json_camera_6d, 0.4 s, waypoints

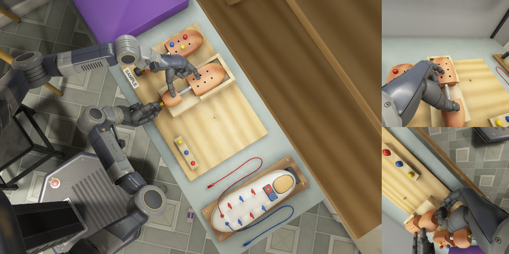R -121 -65 1293, 84 -48 25, -6 38 92, 25, tips 14 27 124, 24 67 126, 6 67 125, -10 40 60, -21 39 54. L -18 -140 1269, 33 69 65, -80 56 -19, 61, tips 19 5 124, 15 -97 125, 6 -44 74, -10 -40 66, -21 -39 60. Base. Camera 1329, 1 -16 -99
{"right": {"position": [-0.121, -0.065, 1.293], "rotation": [0.541, 0.789, -0.292, -0.056, 0.380, 0.923], "gripper": 0.025, "thumb": [0.014, 0.027, 0.124], "index": [0.024, 0.067, 0.126], "middle": [0.006, 0.067, 0.125], "ring": [-0.010, 0.040, 0.060], "little": [-0.021, 0.039, 0.054]}, "left": {"position": [-0.018, -0.140, 1.269], "rotation": [0.492, 0.457, -0.741, -0.804, 0.565, -0.186], "gripper": 0.061, "thumb": [0.019, 0.005, 0.124], "index": [0.015, -0.097, 0.125], "middle": [0.006, -0.044, 0.074], "ring": [-0.010, -0.040, 0.066], "little": [-0.021, -0.039, 0.060]}, "base": [0.000, 0.000, 0.000]}

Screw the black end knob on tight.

{"right": {"position": [-0.119, -0.066, 1.294], "rotation": [0.364, 0.843, 0.397, -0.397, -0.245, 0.884], "gripper": 0.010, "thumb": [0.017, 0.037, 0.122], "index": [0.023, 0.062, 0.124], "middle": [0.006, 0.064, 0.124], "ring": [-0.010, 0.041, 0.057], "little": [-0.021, 0.040, 0.052]}, "left": {"position": [-0.019, -0.137, 1.286], "rotation": [0.483, 0.487, -0.728, -0.809, 0.565, -0.160], "gripper": 0.046, "thumb": [-0.007, -0.014, 0.122], "index": [0.014, -0.097, 0.126], "middle": [0.006, -0.044, 0.074], "ring": [-0.010, -0.040, 0.066], "little": [-0.021, -0.039, 0.060]}, "base": [0.000, 0.000, 0.000]}
